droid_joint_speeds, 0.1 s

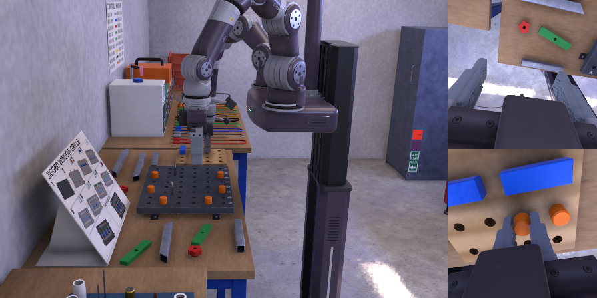R joints 49 49 48 76 0 8 -49, 286 -449 47, 0 0 -100, 0 -100 0, 23. L joints 43 10 38 96 0 37 -43, 323 432 301, 0 0 -100, 0 -100 0, 94. Torso joints 881. Base. Camera 309 1671 692, -4 -96 -29, -100 4 2

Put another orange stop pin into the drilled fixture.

[-0.28, -0.61, 0.05, 0.49, 0.01, 0.07, 0.28, 1.00, 0.00, 0.00, 0.00, 0.00, 0.00, 0.00, 0.00, 0.00, 0.000, 0.000, 0.000, 0.00]
